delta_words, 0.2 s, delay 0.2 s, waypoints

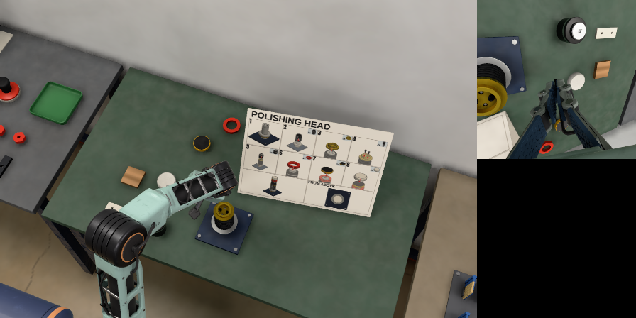R -134 1468 677, -33 91 25, -93 -36 9, 3. Base. Camera 1614, 0 88 48, 100 0 0

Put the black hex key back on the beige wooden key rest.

R left 40 down 10 away 20 tipnear 9 cw 12 tipleft 10 close 3 B500500500
